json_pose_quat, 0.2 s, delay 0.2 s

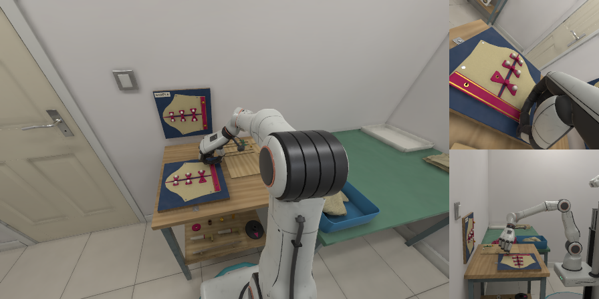R 606 63 30, 18 -2 -98, 16 99 1, 0, tips 24 58 152, 27 74 154, 9 62 93, -14 58 84, -31 58 76. Base. Head -14 37. Camera 25 136 553, 78 -19 -60, -24 -97 0
{"arm": {"position": [0.606, 0.063, 0.030], "rotation": [0.089, 0.080, 0.993, -0.001], "gripper": 0.000, "thumb": [0.024, 0.058, 0.152], "index": [0.027, 0.074, 0.154], "middle": [0.009, 0.062, 0.093], "ring": [-0.014, 0.058, 0.084], "little": [-0.031, 0.058, 0.076]}, "base": [0.000, 0.000, 0.000], "head": [-0.238, 0.638]}

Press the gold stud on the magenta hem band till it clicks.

{"arm": {"position": [0.607, 0.063, 0.027], "rotation": [0.087, 0.080, 0.993, -0.005], "thumb": [0.026, 0.068, 0.149], "index": [0.029, 0.065, 0.151], "middle": [0.009, 0.062, 0.101], "ring": [-0.014, 0.058, 0.090], "little": [-0.030, 0.056, 0.081]}}
